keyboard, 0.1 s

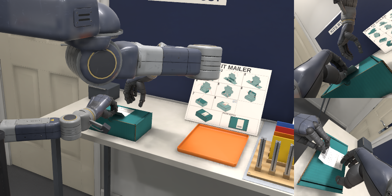R -29 426 1147, -1 100 0, -80 0 60, 40, tips 15 19 124, 21 74 125, 4 75 125, -12 75 122, -28 78 109. L -108 449 1097, 35 57 75, -25 82 -51, 0, tips 15 -43 122, 22 -53 124, 5 -54 124, -10 -43 56, -22 -42 51. Base. Camera 1344, 2 33 94, 100 -5 0

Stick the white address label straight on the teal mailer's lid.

R> x1
